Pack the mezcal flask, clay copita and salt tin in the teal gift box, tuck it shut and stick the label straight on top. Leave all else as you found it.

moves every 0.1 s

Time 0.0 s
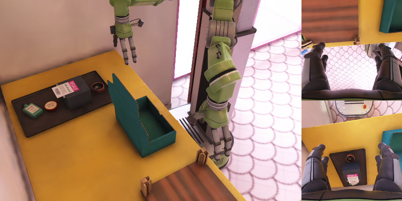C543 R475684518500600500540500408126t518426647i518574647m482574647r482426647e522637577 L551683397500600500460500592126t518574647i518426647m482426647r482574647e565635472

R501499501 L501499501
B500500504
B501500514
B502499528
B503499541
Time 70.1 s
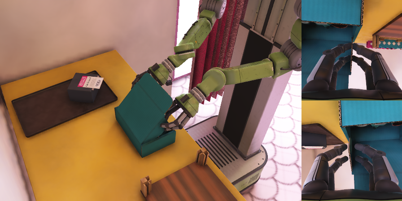C543 R491702472424550458547496412018t518481646i518516646m482517647r482482646e576652563 L516702427426550455553503415000t518506645i518494646m482493646r482505645e637651466

R506496503i500503501
R514491508m500501500
R521486512501500501500t500498500i500504500m500504500r500497500
R524485512502499502500i500504500
R521486509505497504500
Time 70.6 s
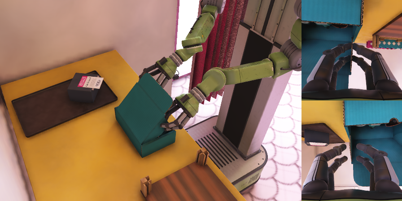C543 R500696476424550458548499412024t518480646i518520646m482520647r482480646e578650570 L516702427426550455553503415000t518506645i518494646m482493646r482505645e637651466

R516489505509494506500m500501500
R513491502513492508500
R512492500514491509500
R512492500514491509500 Lm500537473r500467477
R512491500514492509500
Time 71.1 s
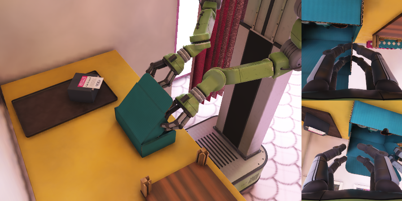C543 R507692477423548458558526423026t518479646i518521647m482521647r482479646e576649576 L516702427426550455553503415000t518506645i518494645m482493646r482505645e637651466

R513492501514492509500
R513493501514491509500
R512492501514491509500
R512492501514491509500
R511492499514492509500
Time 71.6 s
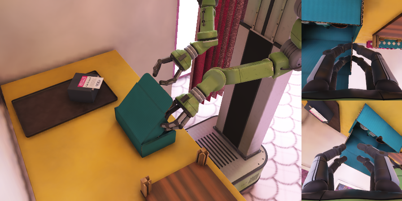C543 R513688478422546458562554443026t518479646i518521647m482521647r482479646e572647579 L516702427426550455553503415000t518506645i518494645m482493646r482505646e637651466

R509491497514492509500
R506491494514491509500
R503491491514491509500
R501490489514492509500
R500489487514492509500
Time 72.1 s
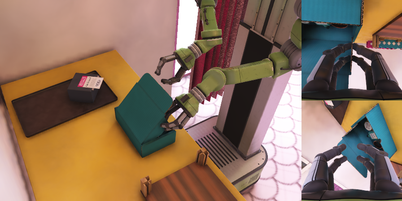C543 R515683474421544458558576470026t518479646i518521647m482521647r482479646e570647577 L516702427426550455553503415000t518506645i518494645m482493646r482505646e637651466

R499490487514491509500
R499490487514491509500
R500490487514491509500
R500489487514491509500
R500489487514492509500
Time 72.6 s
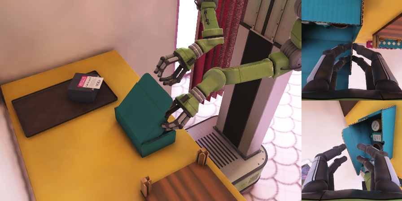C543 R515677467421542456547588500026t518479646i518521647m482521647r482479646e569648572 L516702427426550455553503415000t518506645i518494645m482493646r482505646e637651466

R499489487514492509500
R500491489512492508500
R500492491510493507500
R500495494507496504500
hold
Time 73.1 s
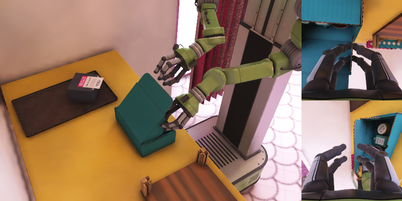C543 R514674462421541455535591521026t518479646i518521647m482521647r482479646e569649567 L516702427426550455553503415000t518506645i518494645m482493646r482505646e637651466

hold
hold
R496506498i500499500m500499500
R491513495499499501500t500505499i500492498m500492498r500507498
R489516494t500501500i500498500m500498500r500501500
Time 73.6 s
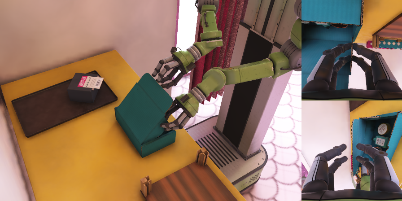C543 R512677460421540454535592520020t518482646i518518646m482517646r482482645e570649566 L516702427426550455553503415000t518506645i518494645m482493646r482505646e637651466

R490514495t500503499i500495498m500495498r500505499
R495508497t500509497i500487495m500487495r500513496
Rt500501500i500499500m500498500r500501500
Rt500504500i500494499m500494499r500505499
Rt500497502i500505503m500505503r500494502
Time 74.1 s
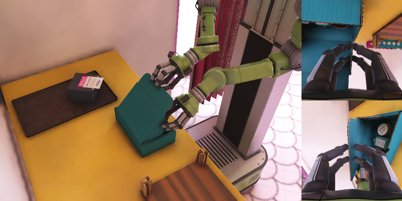C543 R510680459421540454535592520009t518486645i518511644m482510644r482488644e570650564 L516702427426550455553503415000t518506645i518494645m482493646r482505646e637651466

Rt500501501i500500502m500500502r500495502
Rt500502501i500500502m500500502r500495502
Ri500497501m500497501
Rt500504500i500496500m500496500
Rt500504500i500495500m500495500 Li500534477m500538472
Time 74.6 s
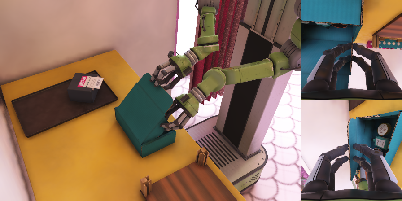C543 R510680459421540454535592520005t518489646i518510646m482509646r482483647e570650564 L516702427426550455553503415000t518506645i518494645m482493646r482505646e637651466

Rt500504500i500495500m500495500
Rt500499500i500495500m500495500
Rt500505498i500493497m500493497r500508498
Rt500516492i500480488m500479488r500523490
Rt500527484i500469478m500468477r500534480
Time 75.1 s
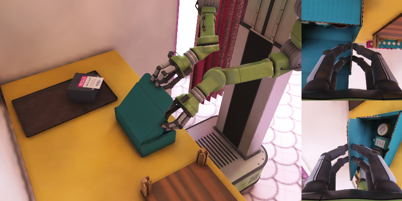C543 R510680459421540454535592520000t518490646i518504645m482504645r482489645e570650564 L516702427426550455553503415000t518506645i518494646m482493646r482505646e637651466

Rt500528483i500468477m500467476r500532480
hold
Rr500529482 L501500500
R500498501
Ri500469478
hold
Lt500481489i500527484m500530481r500474484
